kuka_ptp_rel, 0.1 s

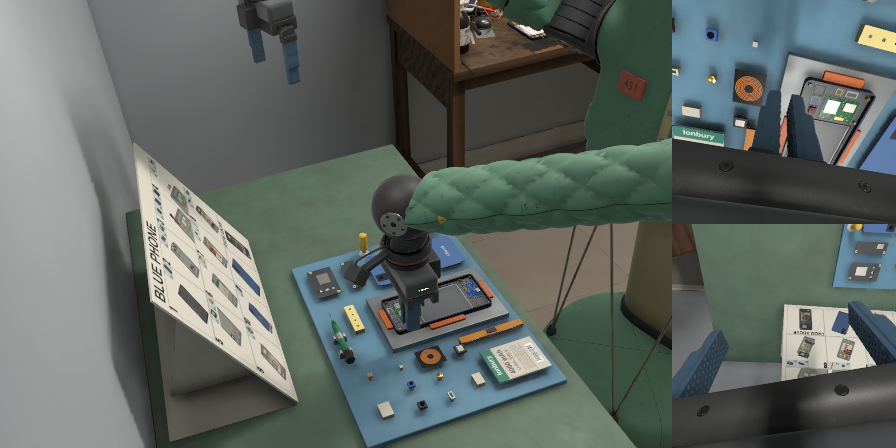R joints 129 47 -110 93 -64 97 -137, 780 -300 344, 0 0 -100, 0 100 0, 110. L joints 114 30 -119 96 110 -73 42, 817 99 72, 0 0 -100, -27 -96 0, 8. Torso joints 540. Camera 1265 716 829, -39 -70 -60, -83 55 -10

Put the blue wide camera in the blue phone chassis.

R: PTP_REL {A1 -0.04, A2 0.09, A3 -0.03, A4 0.13, A5 -0.06, A6 -0.10, A7 0.03}
L: PTP_REL {A1 -0.40, A2 0.52, A3 -0.14, A4 -1.36, A5 -0.11, A6 -0.28, A7 -2.00}
L: GRIP(16.4)
SET_torso({t1 1.4})
